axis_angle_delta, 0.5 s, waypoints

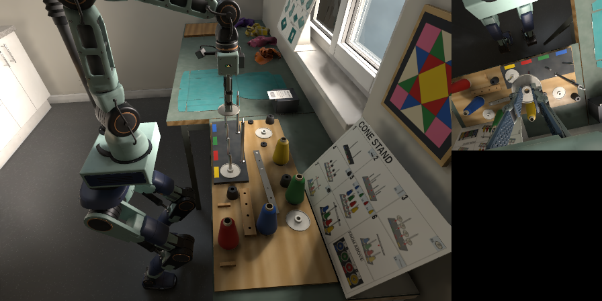R 390 39 270, 0 -1 -100, 0 100 -1, 23. Base. Camera 352 -696 727, 2 74 -67, 100 -6 -3

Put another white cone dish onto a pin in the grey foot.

position: -0.4 1.0 -15.7; rotation: 0.95 0.29 -0.15 0.5; gripper: 1.3
base: 0.0 0.0 0.0
